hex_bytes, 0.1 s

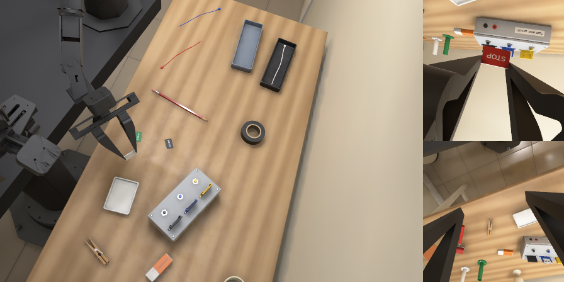R -275 611 224, -3 100 -2, 42 3 91, 66. L -92 697 287, 55 52 -65, 79 -7 61, 26. Camera 810, 11 90 42, 99 -12 0

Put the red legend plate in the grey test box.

8008008008008008000007767DD8C877281A7CAA34
